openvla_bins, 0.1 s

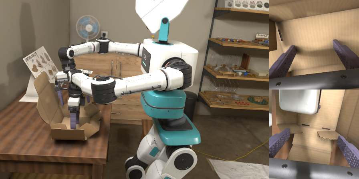R -313 63 1266, 9 93 35, -99 11 -4, 126. L -292 184 1174, -9 94 33, -8 -34 94, 99. Base. Camera 604, 9 -94 -33

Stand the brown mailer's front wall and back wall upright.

137 130 129 129 129 126 250 128 128 128 128 128 128 199 128 128 128
